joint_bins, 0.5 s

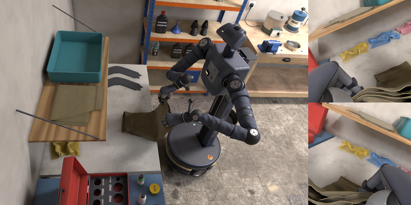R joints 43 1 -60 117 -5 -104 73, 484 90 1017, 28 27 -92, 96 -13 25, 0, tips 16 38 125, 21 51 126, 4 48 126, -12 47 122, -28 49 110. L joints 59 79 -66 124 59 -37 49, 512 244 1016, 18 -35 -92, -95 17 -25, 0, tips 14 -35 125, 21 -51 126, 2 -49 126, -12 -47 122, -28 -49 110. Torso joints 715. Base. Camera 1001 1087 2204, -28 -62 -73, -95 28 13

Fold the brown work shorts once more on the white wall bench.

130 131 148 98 152 149 120 1 128 128 128 128 128 128 128 128 128 128 128 128 128 128 128 146 94 113 89 146 108 110 0 128 128 128 128 128 128 128 128 128 128 128 128 128 128 128 128 128 128 128
